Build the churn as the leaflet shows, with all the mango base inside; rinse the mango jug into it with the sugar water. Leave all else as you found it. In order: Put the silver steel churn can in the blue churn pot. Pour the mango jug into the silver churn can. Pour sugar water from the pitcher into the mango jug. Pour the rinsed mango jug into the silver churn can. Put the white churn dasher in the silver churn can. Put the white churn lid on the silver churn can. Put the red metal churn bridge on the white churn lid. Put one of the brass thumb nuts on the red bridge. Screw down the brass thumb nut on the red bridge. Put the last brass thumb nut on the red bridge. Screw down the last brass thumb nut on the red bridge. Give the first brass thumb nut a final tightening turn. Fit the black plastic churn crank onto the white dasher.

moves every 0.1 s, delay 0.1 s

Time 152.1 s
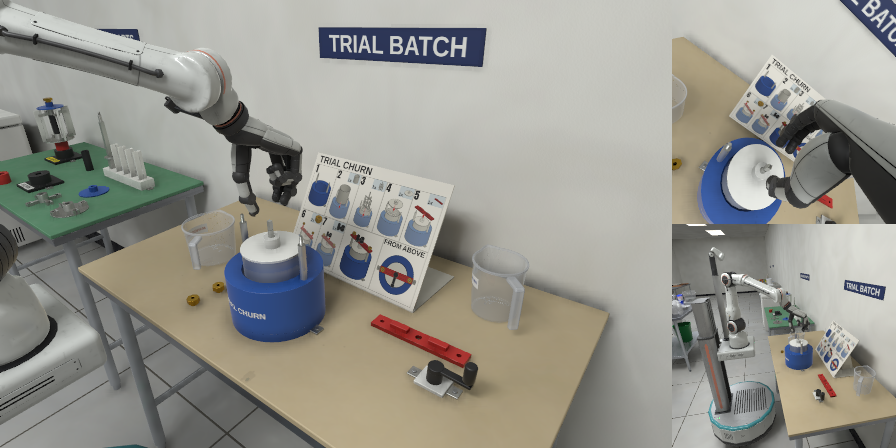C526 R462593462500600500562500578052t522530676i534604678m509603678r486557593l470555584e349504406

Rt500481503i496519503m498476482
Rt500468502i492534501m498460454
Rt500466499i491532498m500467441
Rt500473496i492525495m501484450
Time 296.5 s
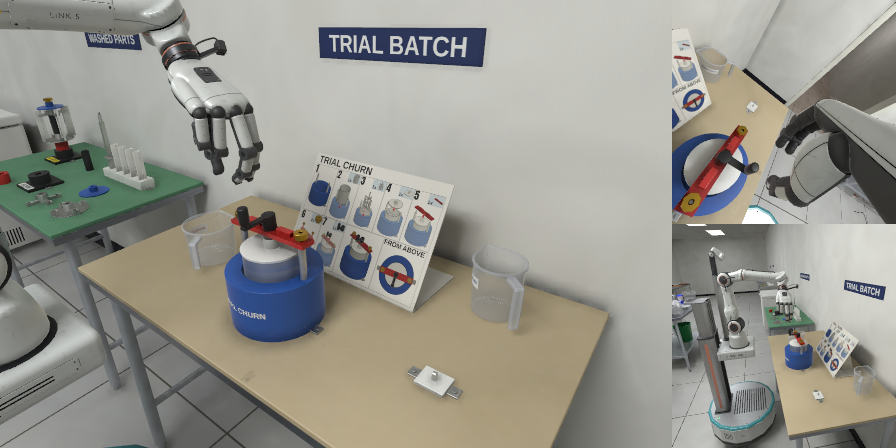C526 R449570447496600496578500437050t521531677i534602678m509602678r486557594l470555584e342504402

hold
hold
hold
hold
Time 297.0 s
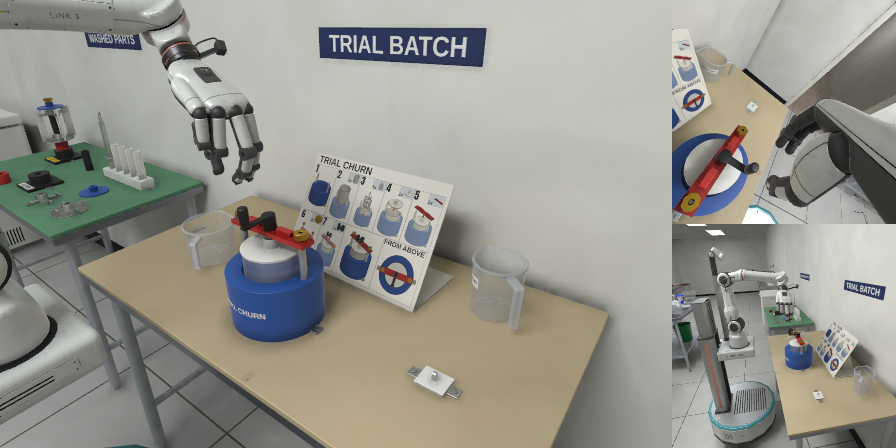C526 R449570447496600496578500437050t521531677i534602678m509602678r486557594l470555584e342504402

done
